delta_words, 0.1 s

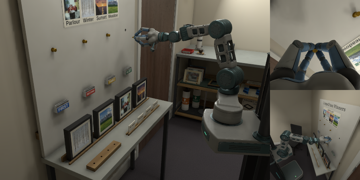R 19 311 1652, -88 11 47, -10 -99 5, 11, tips 0 -13 157, 13 0 157, 0 16 157, -17 0 157. Camera 809, 0 38 92, 100 -1 0

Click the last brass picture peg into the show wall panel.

R left 8 up 25 away 43 tipaway 3 tipleft 5 close 11t501507497i491500496m503488494r514500493
